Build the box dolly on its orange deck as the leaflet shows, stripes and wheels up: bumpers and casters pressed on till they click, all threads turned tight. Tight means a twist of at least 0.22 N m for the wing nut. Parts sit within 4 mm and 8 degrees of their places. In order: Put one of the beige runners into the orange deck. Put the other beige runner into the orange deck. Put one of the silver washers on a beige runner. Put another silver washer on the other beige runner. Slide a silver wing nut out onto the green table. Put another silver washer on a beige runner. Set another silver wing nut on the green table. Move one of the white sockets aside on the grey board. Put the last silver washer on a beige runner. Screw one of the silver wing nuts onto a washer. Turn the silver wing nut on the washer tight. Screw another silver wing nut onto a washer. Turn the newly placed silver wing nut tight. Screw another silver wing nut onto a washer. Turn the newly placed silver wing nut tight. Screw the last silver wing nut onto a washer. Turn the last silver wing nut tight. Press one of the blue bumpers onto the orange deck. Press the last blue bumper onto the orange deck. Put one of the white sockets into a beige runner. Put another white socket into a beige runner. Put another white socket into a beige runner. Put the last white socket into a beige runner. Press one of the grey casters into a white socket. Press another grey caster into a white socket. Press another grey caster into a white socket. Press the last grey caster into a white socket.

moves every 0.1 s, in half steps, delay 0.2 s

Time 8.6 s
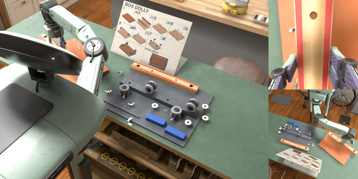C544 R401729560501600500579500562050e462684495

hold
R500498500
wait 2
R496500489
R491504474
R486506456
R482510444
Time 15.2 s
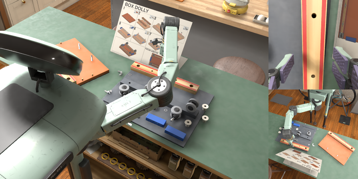C544 R544731530500600500549500587065e528692444

R497534503
R497554503
R499562502
R499556502
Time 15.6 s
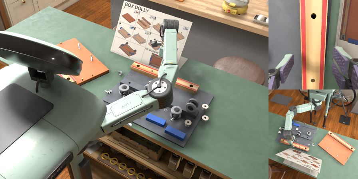C544 R544736531500600500549500587065e529694444

R499538502
R498520499
hold
R500500500
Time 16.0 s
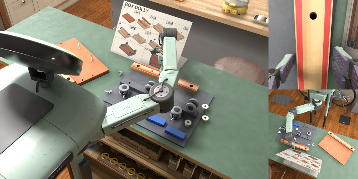C544 R544746531500600500549500587065e531699443

R500500500500500500470
hold
R500500500
hold
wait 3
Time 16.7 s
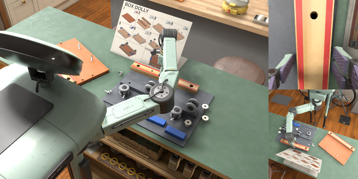C544 R544747531500600500549500587065e531700442

hold
hold
hold
hold
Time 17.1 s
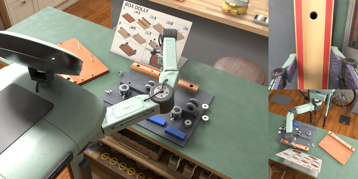C544 R544747531500600500549500587050e531700442

hold
hold
hold
R499484502
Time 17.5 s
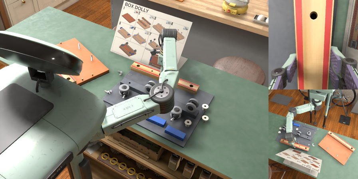C544 R544747531500600500549500587050e531700442

R493466505
R471444512500502500500
R443432519500506500500
R416440532498508499500
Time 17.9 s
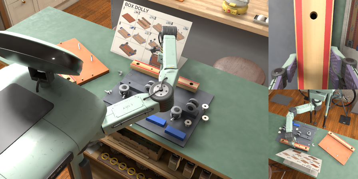C544 R542742531500600500550500587050e530698443

R391456543500510500500
R381478547500510500500
R377488546500510500500
R378492545500510500500
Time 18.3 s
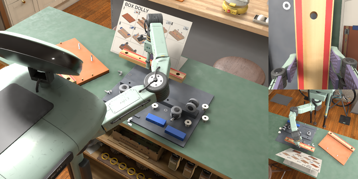C544 R523731539500600500555500583050e526691450

R377492546502510501500
R380494546502510501500
R381494547500510500500
R378494548500510500500
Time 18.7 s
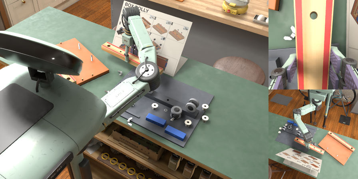C544 R496730549500600500562500579050e518689462

R380494546502510501500
R380492546502510501500
R380492546502510501500
R377494546500510500500
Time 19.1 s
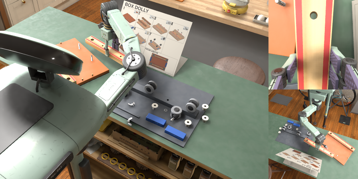C544 R470729560500600500568500573050e504687476

R377494546500510500500
R378494548503510500500
R380496546503510500500
R388500543503510500500
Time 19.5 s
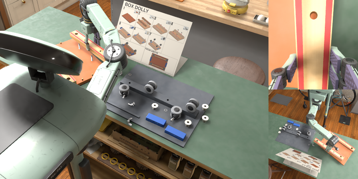C544 R444728570500600499574501567050e483687490

R400502538503508500500
R432508528501506498500
R459512517
R485508508
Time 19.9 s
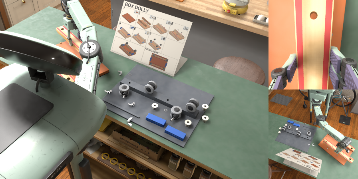C544 R421728579500600500578500562050e457689498

R497500503502500501500
R503498500
hold
hold
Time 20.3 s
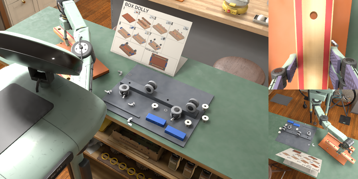C544 R417730581500600500579500562050e448690499

hold
R510498498
R522500496
R542502492
R556506488
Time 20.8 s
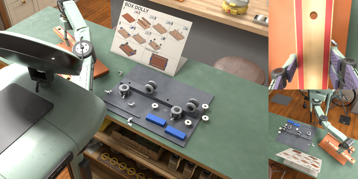C544 R418730581500600500579500562050e449690499

R562506488
R556506488
R539508492
R521510494
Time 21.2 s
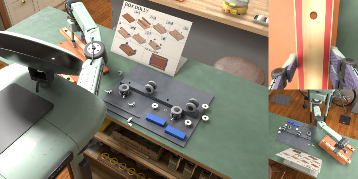C544 R429731578500600500579500562050e463690497

R508508497
R503506500
R500508500
R500512500
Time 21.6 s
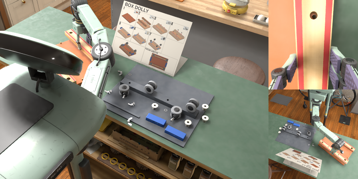C544 R435733577500600500579500562050e470690496

hold
R500502500
hold
hold
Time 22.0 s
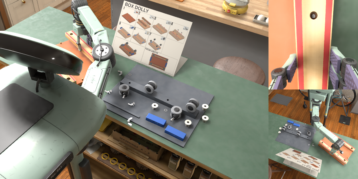C544 R435735577500600500579500562050e470691496

R500508500
R500518500
R500528500
R500532500
R501526498
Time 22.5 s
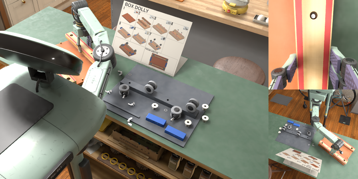C544 R435738577500600500579500562050e471692496

R501516498
hold
hold
hold
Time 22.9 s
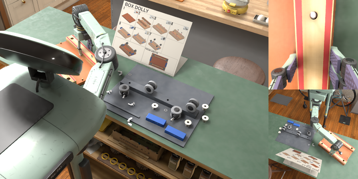C544 R435743577500600500579500561050e473695496

R500502500500500500515
hold
hold
hold
hold
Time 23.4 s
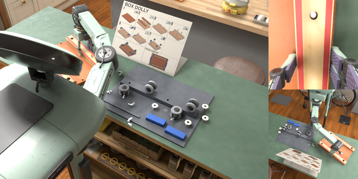C544 R435744577500600500579500561056e473695496

hold
R498492499
R500480497
R500460484
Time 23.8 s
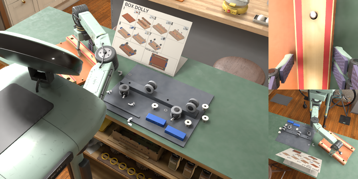C544 R435744577500600500579500562065e473695496

R503440463
R506430439
R508436412
R510446397
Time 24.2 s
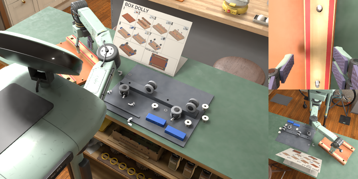C544 R435734571500600501579499562065e476691494

R510448389e576472447
R511450387e566472446
R511454387
R509456393
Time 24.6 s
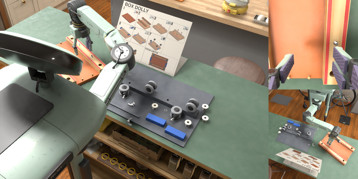C544 R437722549500600502579499562065e492682483

R508458400
R508468422
R506478447
R502488473
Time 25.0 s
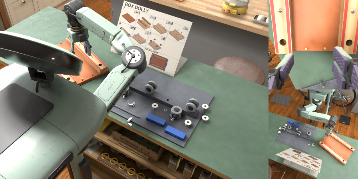C544 R438713527500600502579499562065e503676471

hold
hold
R500500500
hold
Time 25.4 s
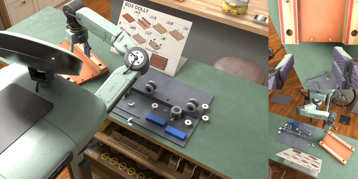C544 R439710522500600501579499561065e506674466

hold
B500501500
B499506498
B497512496
B496518494
B495524492
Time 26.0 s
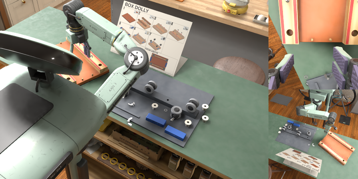C544 R439710522500600500579500561065e505674467

B494529490
B493533488
B492536487
B491538486
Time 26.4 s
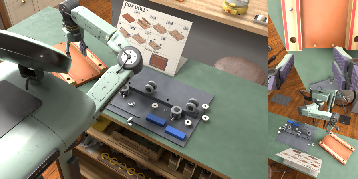C544 R434710525500600500580500560065e498674468

B491540486
B491541486
B491542486
B492540486
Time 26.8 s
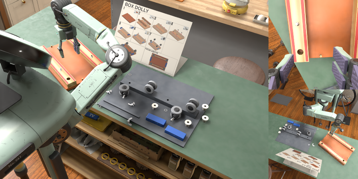C544 R423710530500600500583500556065e487674470

B492537487
B492535487
B493531489
B495526491
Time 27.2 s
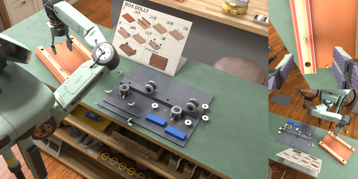C544 R414710536500600500585500553065e474674474

B496521493
B496515494
B497510497
hold
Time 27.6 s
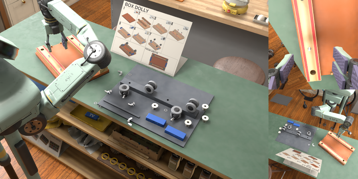C544 R407710540500600500587500550065e466674476

hold
hold
hold
hold
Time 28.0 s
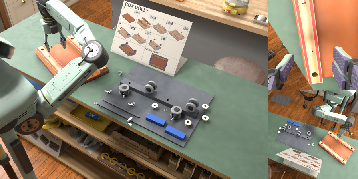C544 R406710541500600500587500550065e464674477

hold
hold
R508504491500504500460
R518510476500510500460
R534520455500520500460
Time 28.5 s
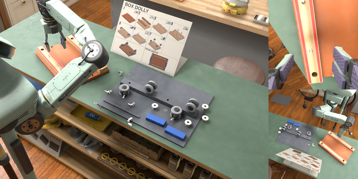C544 R406710541500600500587500550065e464674477

R548530439500528500460
R560536425500536500460
R568540416499540502460
R568540413499540502465
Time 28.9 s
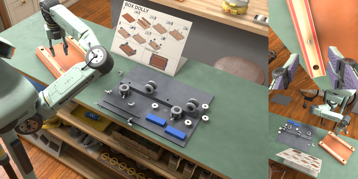C544 R412715532500600501593499537044e471675466

R569542412497540500500
R568540413497540500500
R570540415498540499500
R572542412498542499500
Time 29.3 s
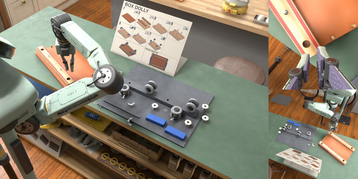C544 R427724513500600501600500507008e480679442

R571542410499542502500
R569540412499540502500e489544379
R568542413498540499500
R564542421498536499500
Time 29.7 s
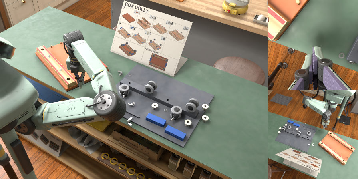C544 R442733494500600501597500477000e482686414

R554538433497530500500
R535534457497520500500
R518526479498510499500
R507514492
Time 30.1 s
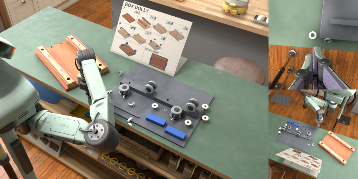C544 R455741477499600501588501452000e476696390

hold
hold
hold
R503516503496502502500
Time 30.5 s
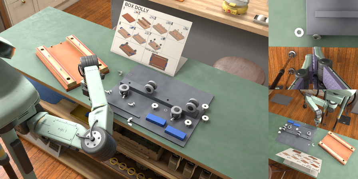C544 R457745474500600500585500448000e475698386

R505532504492502503500
R502534504
R500524503499500502500
R500512500
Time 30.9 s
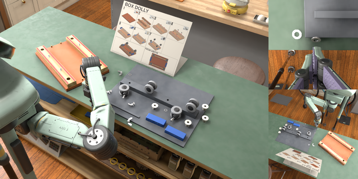C544 R458749474498600496585500447000e476698388

hold
hold
R503502503
R506502508
R508502512
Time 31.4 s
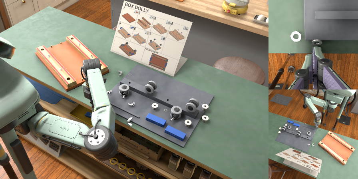C544 R458752475498600497585500447000e476699388

R506500511
R505500507
R503498505
R503496505
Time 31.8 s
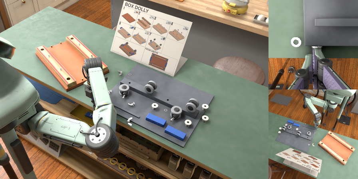C544 R459751477498600496585500447000e477699390

R503496505
R503494505
R503492503
R503490503
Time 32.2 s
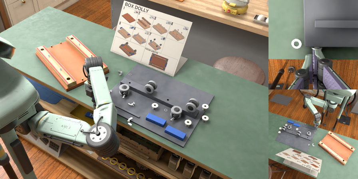C544 R460751477498600496585500447000e478699391

R502490501
R502492504
R502496504
R502498504
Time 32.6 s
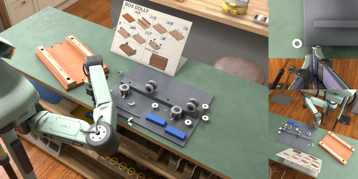C544 R460749477498600496585500447000e478698391

R502500501
R502500504
R505502507
R505502510
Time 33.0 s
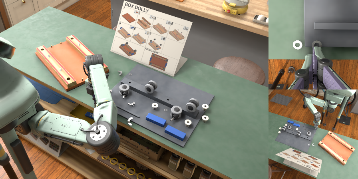C544 R460749478498600496585500447000e478698392

R506502511
R508502512
R508502509
R505502507
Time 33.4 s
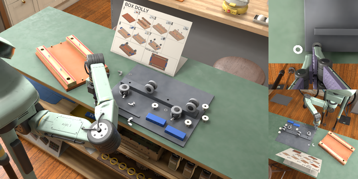C544 R462749480498600496585500447000e479697394

hold
hold
hold
R508500494
R518500489
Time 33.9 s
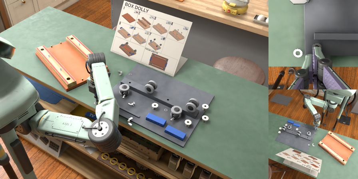C544 R462749481498600497585500447000e479697395

R523502486
R520502486
R512502492
hold
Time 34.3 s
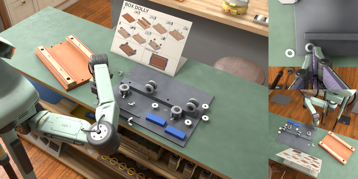C544 R466749479498600497585500447000e478698393

R501500498
hold
R498498499
R494488500
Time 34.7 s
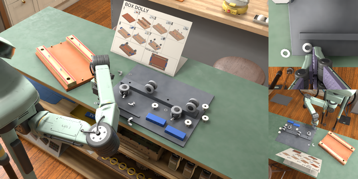C544 R467749478498600497585500447000e478699391

R487478499501500498500
R480478498505500497500
R476484497505500497500
R483492498504500498500
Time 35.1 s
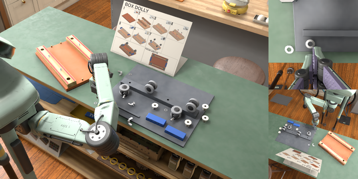C544 R465746478499600497585500447000e477697391

hold
R500500500
hold
hold
R500512500496500502500
